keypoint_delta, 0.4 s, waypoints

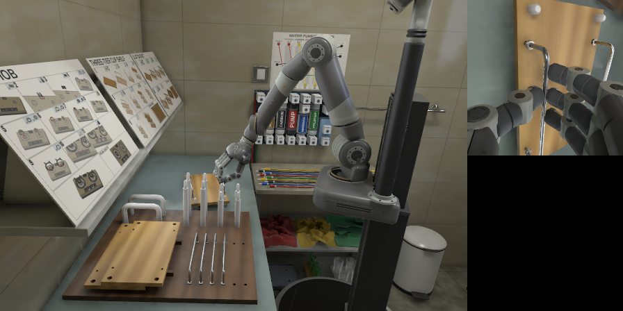R -30 558 1275, -52 84 -14, -82 -54 -20, 0, tips 0 -13 175, 30 10 178, 0 10 178, -30 10 178. Camera 647, 1 33 94, 100 -3 0

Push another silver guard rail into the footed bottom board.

R501505499500500501500500501t500519490i500489496m500490495r500490496
